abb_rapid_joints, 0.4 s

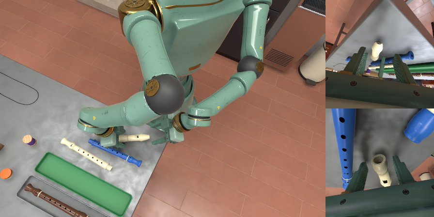R joints 114 8 131 123 72 80 -37, 302 -412 20, 15 34 -93, -92 38 0, 52. L joints 69 -21 -80 61 99 -72 -20, 354 -298 60, -25 -59 -77, 92 -39 0, 56. Torso joints 280. Camera 585 -464 852, -35 28 -89, 46 88 9
T_ROB_R: MoveAbsJ [114.1,8.2,130.7,122.6,72.2,80.1,-36.8], vmax, fine, tool0;
T_ROB_R: g_MoveTo 51.6;
T_ROB_L: MoveAbsJ [68.8,-21.0,-79.5,61.4,98.7,-72.4,-20.0], vmax, fine, tool0;
T_ROB_L: g_MoveTo 56.1;
Set_torso [280.4];

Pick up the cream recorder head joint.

T_ROB_R: MoveAbsJ [114.3,8.2,130.5,122.7,72.0,80.1,-36.8], vmax, fine, tool0;
T_ROB_R: g_MoveTo 11.6;
T_ROB_L: MoveAbsJ [68.7,-20.8,-79.6,61.7,98.7,-72.3,-19.8], vmax, fine, tool0;
